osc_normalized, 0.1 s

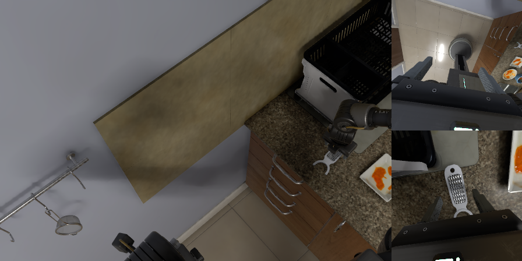R 404 -584 48, 1 -21 -98, -100 -7 0, 72. L 320 167 632, 0 0 -100, 0 -100 0, 110. Camera 184 149 1407, 41 -25 -88, -63 -77 -7

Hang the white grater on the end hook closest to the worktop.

[0.001, -0.009, -0.042, 0.000, 0.000, 0.000, -0.30, 0.000, 0.000, 0.000, 0.000, 0.000, 0.000, -1.00]
